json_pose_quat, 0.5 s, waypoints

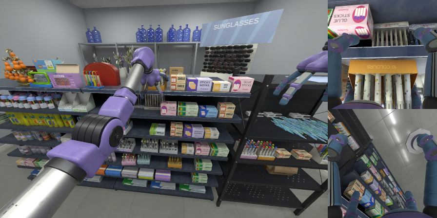R 432 -662 1404, 0 0 -100, 0 100 0, 195, tips 0 -110 179, 109 0 179, 0 109 179, -109 0 179. L 878 -72 1362, 64 -22 -74, -27 84 -47, 195, tips 0 103 180, 83 0 182, 6 -113 175, -116 6 173. Camera 111 -15 1562, 89 -15 -43, -16 -99 0
{"right": {"position": [0.432, -0.662, 1.404], "rotation": [0.000, 0.000, 1.000, 0.000], "gripper": 0.195, "thumb": [0.000, -0.110, 0.179], "index": [0.109, 0.000, 0.179], "middle": [0.000, 0.109, 0.179], "ring": [-0.109, 0.000, 0.179]}, "left": {"position": [0.878, -0.072, 1.362], "rotation": [0.307, -0.210, 0.909, -0.190], "gripper": 0.195, "thumb": [0.000, 0.103, 0.180], "index": [0.083, 0.000, 0.182], "middle": [0.006, -0.113, 0.175], "ring": [-0.116, 0.006, 0.173]}}

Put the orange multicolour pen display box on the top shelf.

{"left": {"rotation": [0.306, -0.210, 0.909, -0.190], "thumb": [0.000, 0.127, 0.168], "index": [0.126, 0.000, 0.168], "middle": [0.002, -0.128, 0.167], "ring": [-0.128, 0.002, 0.167]}}
